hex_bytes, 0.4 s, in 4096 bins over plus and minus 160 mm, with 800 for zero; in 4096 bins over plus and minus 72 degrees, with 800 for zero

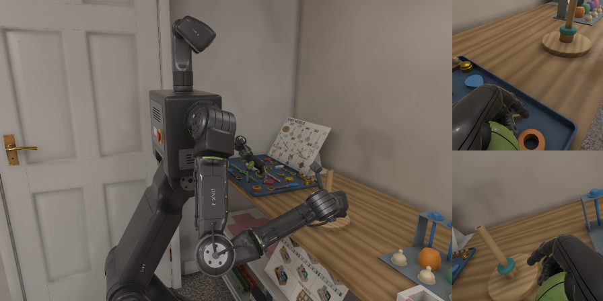R 310 412 886, -16 49 85, 98 -4 21, 47, tips 15 4 125, 16 89 126, 6 43 74, -10 40 66, -21 39 60. L 148 531 1369, -12 82 -56, -98 -1 20, 36, tips 15 -12 125, 15 -83 126, 6 -43 74, -10 -40 66, -21 -39 60. Base. Camera 1383, 0 27 96, 100 0 0

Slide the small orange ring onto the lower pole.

8008008008008008008328008008008008008008008008008008008008008008007267F691C8008008009F6800800800800800800800800800800800800800800800800800800
